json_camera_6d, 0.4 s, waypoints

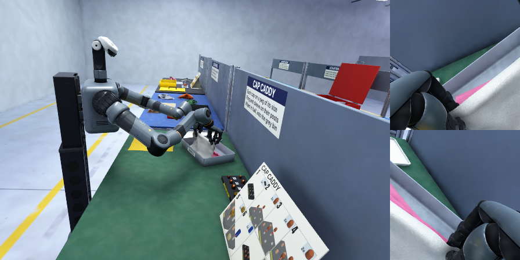R 115 78 1439, -7 94 33, 87 -11 47, 0, tips 16 35 122, 24 48 124, 6 54 121, -14 43 57. L 20 32 1595, -6 94 33, -88 10 -47, 0, tips 17 -36 124, 24 -50 125, 6 -48 125, -14 -42 56. Base. Camera 665, 6 -94 -33
{"right": {"position": [0.115, 0.078, 1.439], "rotation": [-0.482, -0.321, 0.815, 0.874, -0.107, 0.474], "gripper": 0.000, "thumb": [0.016, 0.035, 0.122], "index": [0.024, 0.048, 0.124], "middle": [0.006, 0.054, 0.121], "ring": [-0.014, 0.043, 0.057]}, "left": {"position": [0.020, 0.032, 1.595], "rotation": [0.475, 0.317, -0.821, -0.878, 0.103, -0.468], "gripper": 0.000, "thumb": [0.017, -0.036, 0.124], "index": [0.024, -0.050, 0.125], "middle": [0.006, -0.048, 0.125], "ring": [-0.014, -0.042, 0.056]}, "base": [0.000, 0.000, 0.000]}

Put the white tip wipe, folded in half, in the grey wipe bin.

{"right": {"position": [0.132, 0.094, 1.455], "rotation": [-0.489, -0.320, 0.811, 0.870, -0.109, 0.482], "gripper": 0.000, "thumb": [0.019, 0.048, 0.117], "index": [0.022, 0.038, 0.120], "middle": [0.006, 0.054, 0.121], "ring": [-0.013, 0.042, 0.056]}, "left": {"position": [0.038, 0.048, 1.610], "rotation": [0.492, 0.315, -0.812, -0.868, 0.109, -0.484], "gripper": 0.000, "thumb": [0.021, -0.070, 0.109], "index": [0.022, -0.032, 0.117], "middle": [0.006, -0.032, 0.116], "ring": [-0.013, -0.043, 0.056]}, "base": [0.000, 0.000, 0.000]}
